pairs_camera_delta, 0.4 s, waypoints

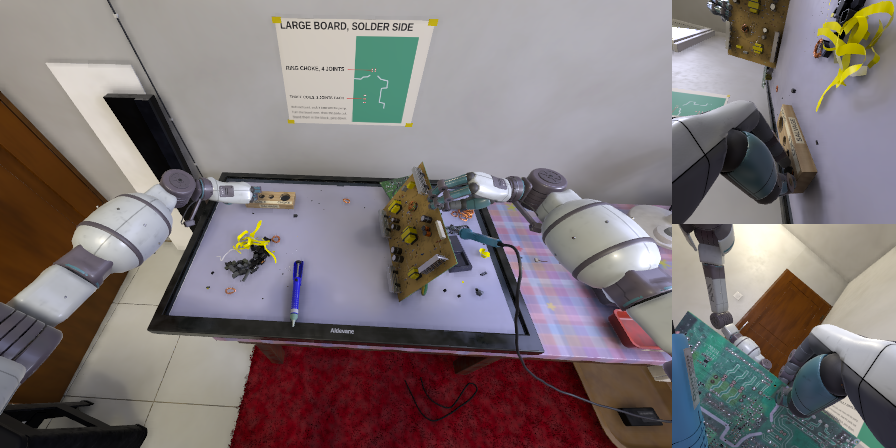R 261 -50 689, -80 31 51, -60 -44 -67, 0, tips 22 52 152, 30 69 153, 8 69 153. L -298 -101 935, 9 -10 99, -99 4 10, 3, tips 21 -38 153, 24 -69 156, 8 -54 93. Base. Head 0 52. Camera 1315, 0 -62 -78

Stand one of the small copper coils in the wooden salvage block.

R: position x=+0 y=-1 z=-1 rotation rx=+0.1 ry=-0.3 rz=+0.3 thumb thumb_x=+2 thumb_y=+22 thumb_z=-9 index index_x=+0 index_y=-17 index_z=-8 middle middle_x=-1 middle_y=-14 middle_z=-9 | L: position x=-1 y=+1 z=+0 rotation rx=+0.0 ry=-0.1 rz=+0.0 grip=-3 thumb thumb_x=+1 thumb_y=-6 thumb_z=-1 index index_x=+1 index_y=+5 index_z=-3 middle middle_x=+0 middle_y=+0 middle_z=-6 | base forward=+0 left=+0 turn_left=+0.0
